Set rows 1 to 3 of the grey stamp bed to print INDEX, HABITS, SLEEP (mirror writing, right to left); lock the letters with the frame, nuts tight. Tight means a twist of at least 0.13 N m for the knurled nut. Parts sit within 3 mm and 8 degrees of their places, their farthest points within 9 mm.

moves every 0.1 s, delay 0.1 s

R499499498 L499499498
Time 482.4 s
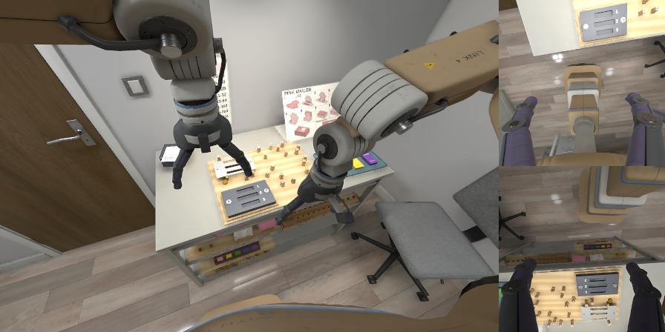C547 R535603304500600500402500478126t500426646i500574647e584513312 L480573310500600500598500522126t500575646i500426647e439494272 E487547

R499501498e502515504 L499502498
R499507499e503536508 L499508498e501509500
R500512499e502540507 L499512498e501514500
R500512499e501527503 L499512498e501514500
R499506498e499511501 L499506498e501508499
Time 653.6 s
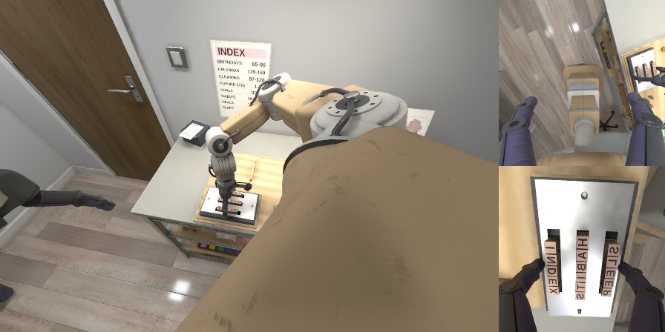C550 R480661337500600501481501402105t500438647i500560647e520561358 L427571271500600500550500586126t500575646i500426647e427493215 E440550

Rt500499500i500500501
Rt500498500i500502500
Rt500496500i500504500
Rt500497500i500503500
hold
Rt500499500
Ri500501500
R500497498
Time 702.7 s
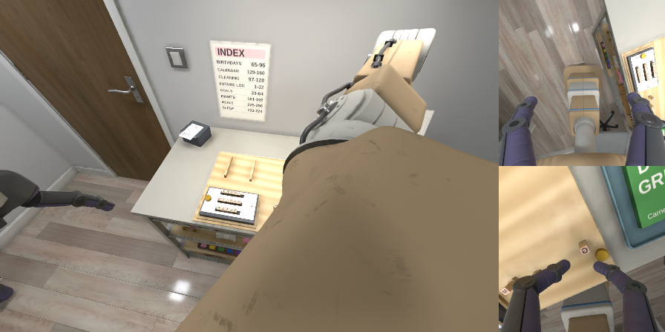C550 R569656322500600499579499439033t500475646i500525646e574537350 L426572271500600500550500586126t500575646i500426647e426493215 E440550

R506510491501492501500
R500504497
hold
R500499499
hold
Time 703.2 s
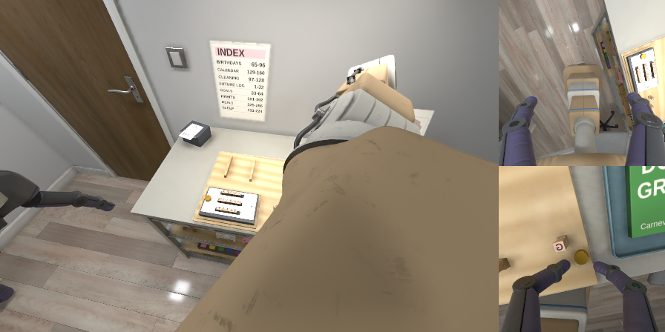C550 R574661316500600500588500453033t500475646i500525646e570548351 L426572271500600500550500586126t500575646i500426647e426493215 E440550

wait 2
R500499499
hold
R500499499
hold
R500499499
hold
R500501499
R501504499
R501507499
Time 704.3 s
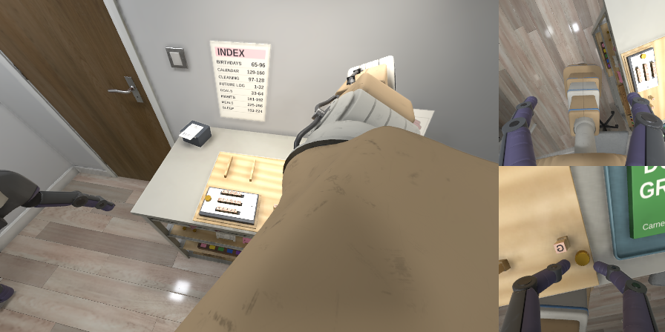C550 R574663316500600500588500453033t500475646i500525646e570549352 L426572271500600500550500586126t500575646i500426647e426493215 E440550

R500510498
R500510498
R500507499e500505499
R501503499e503501498
R501500498e501499500
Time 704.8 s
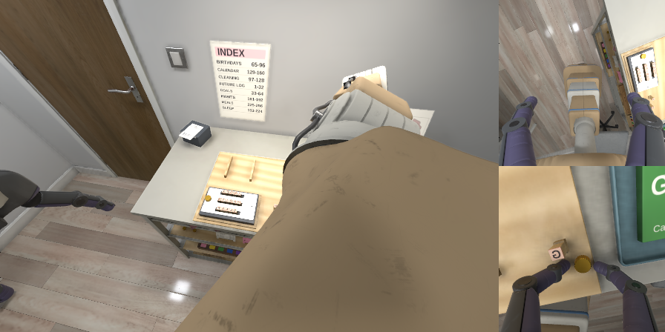C550 R574667316500600500588500453033t500475646i500525646e569554351 L426572271500600500550500586126t500575646i500426647e426493215 E440550

hold
R500499499
hold
Rt500504500i500496500
hold
Rt500504500
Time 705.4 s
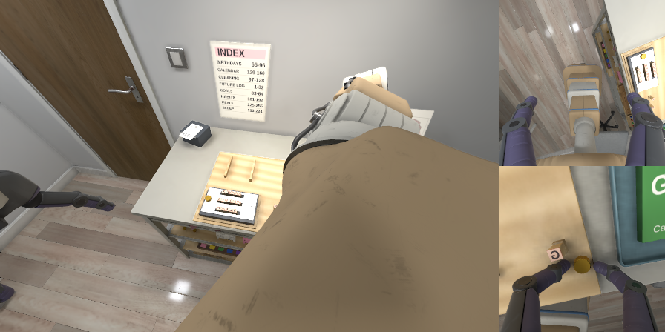C550 R574668316500600500588500453032t500476646i500524646e569554351 L426572271500600500550500586126t500575646i500426647e426493215 E440550

Rt500504500i500496500
Rt500504500
Rt500504500i500496500
Rt500501500i500499500
Rt500503498i500494498
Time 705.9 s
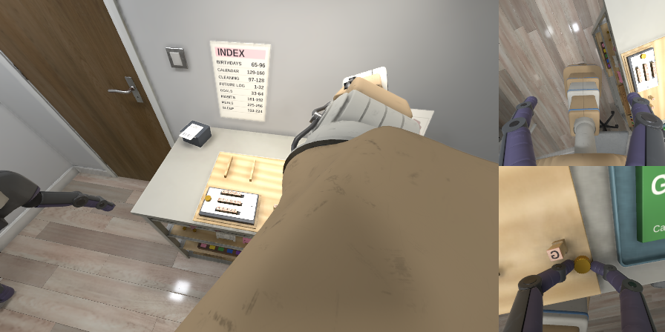C550 R574668316500600500588500453022t500481646i500520646e569554351 L426572271500600500550500586126t500575646i500426647e426493215 E440550

Rt500506497i500489496
Rt500508497i500488496
R500495498i500488496
R500487498
R498477502500498500500
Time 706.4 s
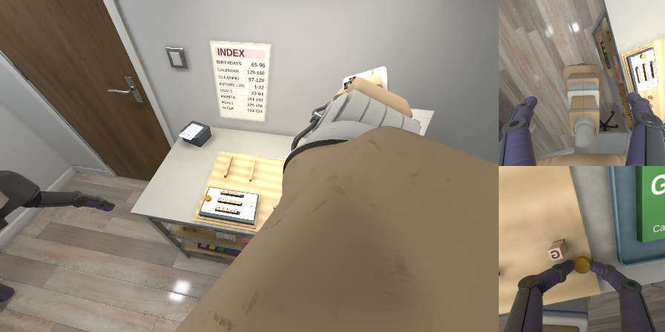C550 R573667316500600500588500453020t500482645i500518646e569552351 L426572271500600500550500586126t500575646i500426647e426493215 E440550

R493466508500493500500
R481466520500481500500e508448499 Le502501502
R465479534500467501500
R453489542499456500500
R447496540500452500500
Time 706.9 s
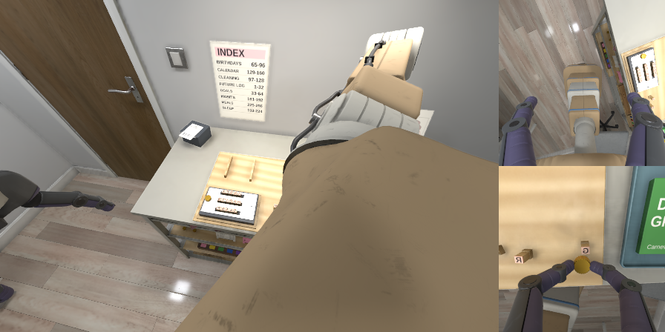C550 R565654326500600500598500480020t500482645i500518646e572533351 L426572271500600500550500586126t500575646i500426647e425493215 E440550

R443498531500449500500
R441500520500450500500
R438501510501450499500
R435502500501449499500
R434503490500450500500
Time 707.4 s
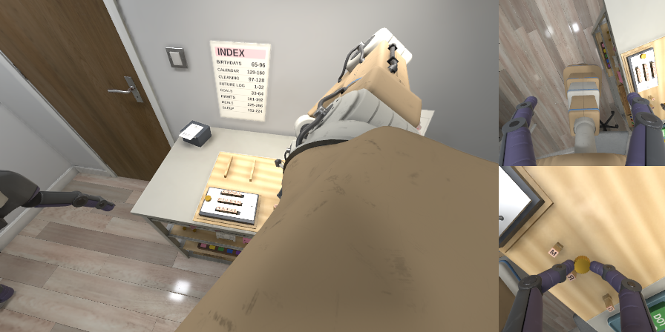C550 R533653341500600500574500567020t500482645i500518646e567540354 L427572271500600500550500586126t500575646i500426647e426493215 E440550

R436504482500454500500e449546509
R447503480500462500500
R467501486501476499500
R484500490501488499500
R496499495500496500500
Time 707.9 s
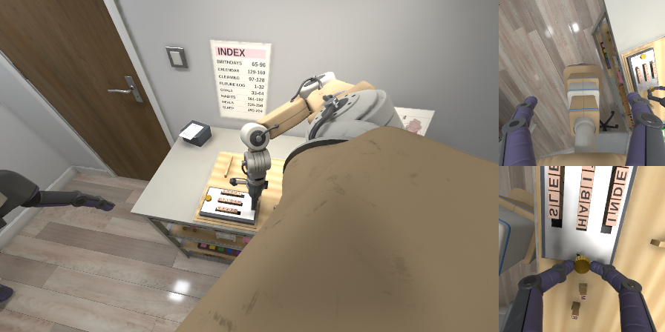C550 R503655334500600500505500600020t500482645i500518646e543562358 L427572271500600500550500586126t500575646i500426647e427493215 E440550

R501499498
hold
hold
R500499498
R500501498
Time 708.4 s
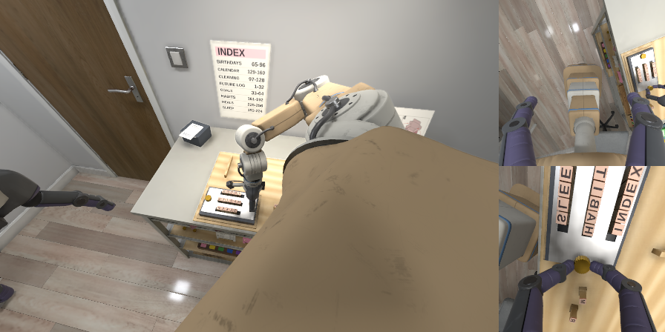C550 R502656333500600500504500600020t500482645i500518646e543562358 L427572271500600500550500586126t500575646i500426647e426493215 E440550

R500502499
R500502499
R501502499
R501502499
hold
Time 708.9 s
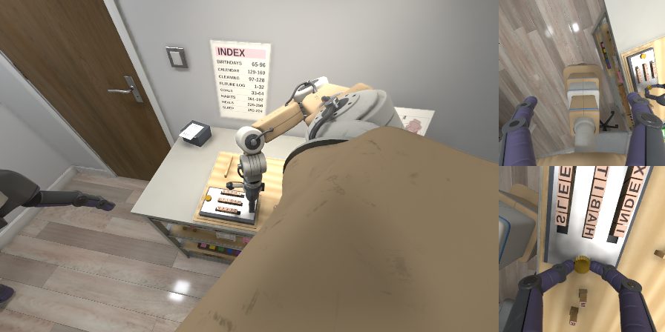C550 R502657333500600500504500600020t500482645i500518646e543563357 L427572271500600500550500586126t500575646i500426647e426493215 E440550

R500499498
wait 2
R500499499
R500499499500501500500
R500499498501509500500
R500499498501520500500
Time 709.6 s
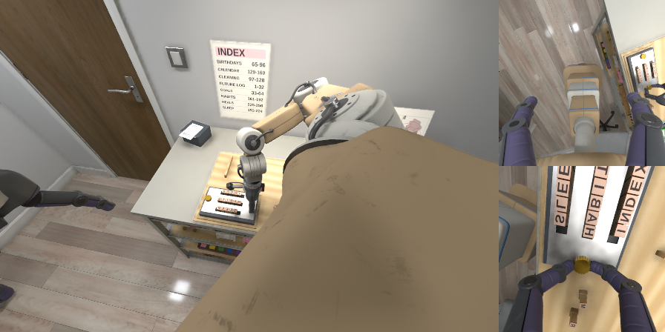C550 R502658333500600500505500600020t500482645i500518646e543563357 L427572271500600500550500586126t500575646i500426647e426493215 E440550

R500499499500535500500
R500499499500548500500
R500499499500556500500
R500499499500558500500
R500499499501556500500
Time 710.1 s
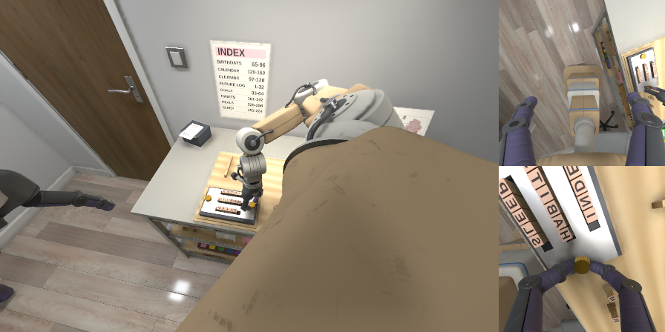C550 R502658333500600500569500572019t500482645i500518646e543564357 L427572271500600500550500586126t500575646i500426647e426493215 E440550

R500499499501556500500
R500499499500556500500
R500499499500557500500
R500499499500558500500
R501499499501558500500
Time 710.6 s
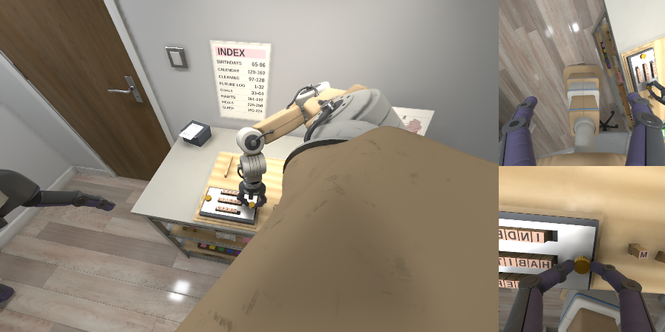C550 R502658333500600500597500475019t500482645i500518646e544565356 L427572271500600500550500586126t500575646i500426647e426493215 E440550

R501499499501557500500
R500499499500556500500
R501499499500556500500e499499500
R501499499500557500500
R501499499500558500500
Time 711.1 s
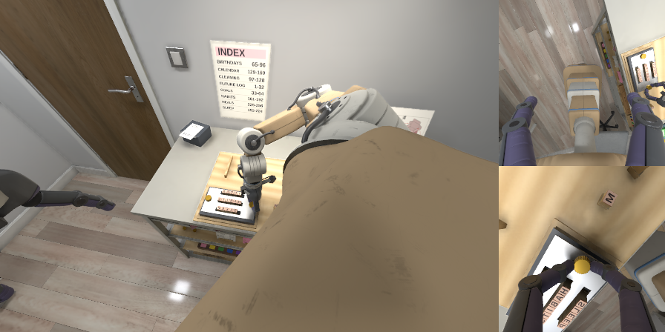C550 R502658333500600500525500403019t500482645i500518646e545566356 L427572271500600500550500586126t500575646i500426647e426493215 E440550

R501499499500557500500
R501499499500556500500
R501499499500557500500
R501499499500556500500
R501499498500557500500
